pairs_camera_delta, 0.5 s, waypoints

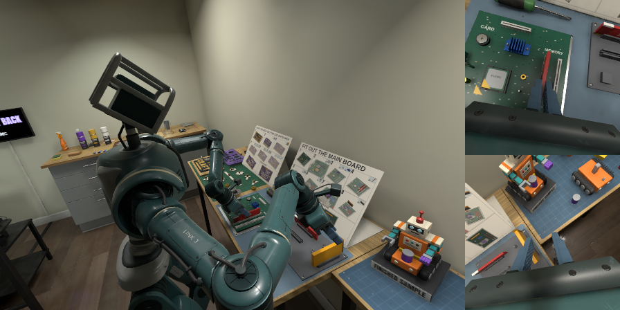R 286 222 605, 67 71 23, -5 36 -93, 35. L 61 259 962, 65 60 47, 37 29 -88, 6. Base. Camera 643, -13 -92 -36

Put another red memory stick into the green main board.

R: position x=+0 y=+0 z=+0 | L: position x=+0 y=+0 z=-1 rotation rx=-0.6 ry=+0.0 rz=+0.3 grip=+26 | base forward=+0 left=+0 turn_left=+0.0
